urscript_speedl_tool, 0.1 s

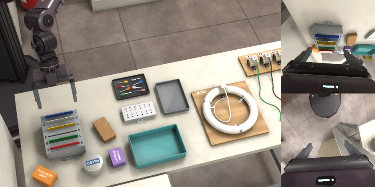R -703 1133 912, 0 100 0, 100 0 -9, 110. L -259 1252 779, 15 81 -56, 97 -2 24, 110. Base. Camera 1395, 2 84 55, 100 -2 0

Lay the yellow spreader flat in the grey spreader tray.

speedl(in_tool([0.000, 0.000, 0.000, 0.00, 0.00, 0.00]), a=5) # right
rq_move(0) # right
speedl(in_tool([-0.009, -0.001, 0.004, -0.05, -0.07, 0.02]), a=5) # left
rq_move(0) # left
set_base([0.000, 0.000, 0.00])
